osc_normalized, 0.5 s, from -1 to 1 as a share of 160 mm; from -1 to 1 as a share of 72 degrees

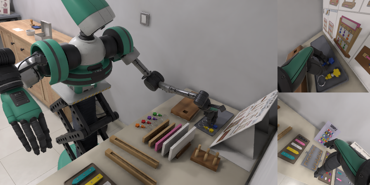R 415 -435 316, 0 0 -100, 100 0 0, 96, tips 15 -12 123, 21 106 124, 4 106 125, -13 107 122, -28 104 102. L 621 377 21, 14 4 -99, -3 -100 -4, 7, tips 15 -35 123, 24 -57 125, 7 -57 125, -10 -40 60, -21 -40 54. Base. Camera 902 -585 738, -55 65 -52, 74 67 6

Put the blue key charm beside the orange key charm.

[0.000, 0.000, 0.000, 0.000, 0.000, 0.000, -1.00, 0.000, 0.000, 0.000, 0.000, 0.000, 0.000, 0.000, 0.000, 0.000, 0.000, 0.000, 0.000, 0.000, 0.000, 0.000, -0.057, -0.097, 0.246, -0.003, 0.006, -0.137, 1.00, 0.000, 0.000, 0.000, 0.000, 0.000, 0.000, 0.000, 0.000, 0.000, 0.000, -0.005, -0.010, -0.004, -0.010, -0.018, 0.000, 0.000, 0.000]
